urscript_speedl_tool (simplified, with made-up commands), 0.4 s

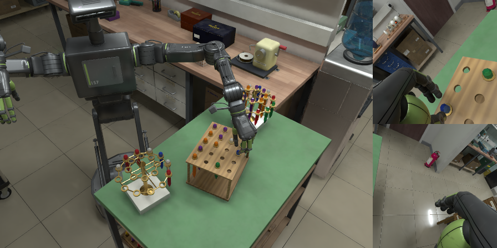R -593 653 776, 0 100 1, 25 1 -97, 96, tips 15 -12 123, 21 106 124, 4 106 125, -13 107 122, -28 104 102. L 214 871 796, 0 100 0, -48 0 88, 23, tips 15 -28 124, 24 -65 125, 6 -66 125, -10 -40 66, -21 -39 60. Base. Camera 1067, 0 68 73, 100 0 0

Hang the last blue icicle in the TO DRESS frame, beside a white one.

right: speedl(in_tool([0.000, 0.000, 0.000, 0.00, 0.00, 0.00]), a=5)
right: rq_move(0)
right: set_thumb([0.000, 0.000, 0.000])
right: set_index([0.000, 0.000, 0.000])
right: set_middle([0.000, 0.000, 0.000])
right: set_ring([0.000, 0.000, 0.000])
right: set_little([0.000, 0.000, 0.000])
left: speedl(in_tool([0.000, 0.000, 0.020, 0.00, 0.00, 0.00]), a=5)
left: rq_move(194)
left: set_thumb([0.000, 0.000, 0.000])
left: set_index([0.000, 0.000, 0.000])
left: set_middle([0.000, 0.000, 0.000])
left: set_ring([0.000, 0.000, 0.000])
left: set_little([0.000, 0.000, 0.000])
set_base([0.000, 0.000, 0.000])
